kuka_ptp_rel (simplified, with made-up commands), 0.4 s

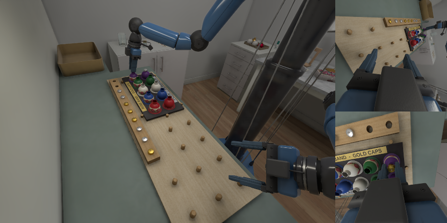R joints 52 21 82 6 -95 -38, 412 -604 98, 17 -4 -98, -24 -97 0, 23. L joints 10 14 87 55 -97 -36, 545 110 167, 12 -81 -58, -64 -51 57, 75. Torso joints 808. Base. Camera 836 130 511, -53 -53 -66, -74 67 7

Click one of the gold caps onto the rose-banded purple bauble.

R: PTP_REL {A1 -0.01, A2 -0.16, A3 -1.34, A4 -0.01, A5 1.51, A6 -0.15}
R: GRIP(0.0)
